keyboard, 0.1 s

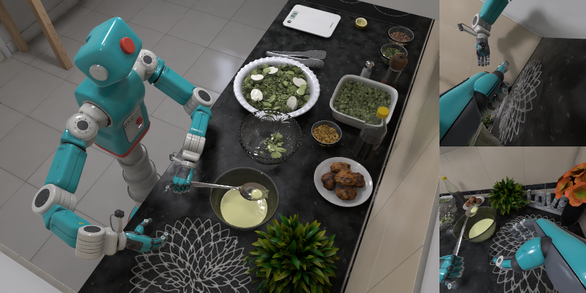R -190 836 350, 41 50 76, 79 23 -58, 41, tips 10 6 82, 14 56 82, 3 56 82, -8 56 81, -18 58 72. L -164 968 503, -8 84 -54, 33 53 78, 0, tips 36 -66 51, 15 -31 37, 3 -30 35, -8 -28 32, -20 -28 31. Camera 1936, -4 82 58, 100 4 0

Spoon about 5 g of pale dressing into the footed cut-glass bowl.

-
